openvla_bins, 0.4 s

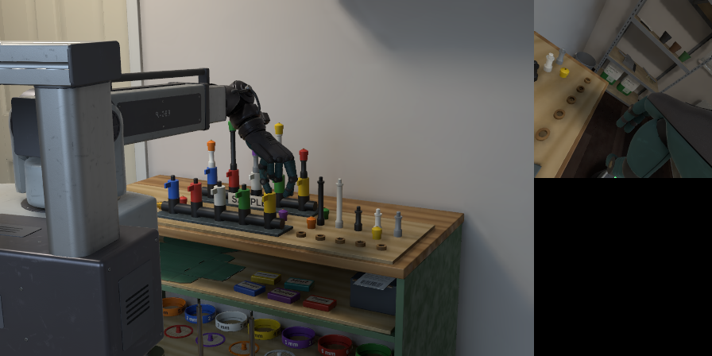R 26 26 1615, 1 98 22, 77 13 -62, 42, tips 15 19 122, 24 75 123, 7 77 123, -9 31 78, -19 33 70. Base. Camera 1384, -1 -97 -23

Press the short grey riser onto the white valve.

188 131 146 129 84 119 82 128 134 128 127 123 128 128 122 128 128 128 128 128 128 128 128 128 128
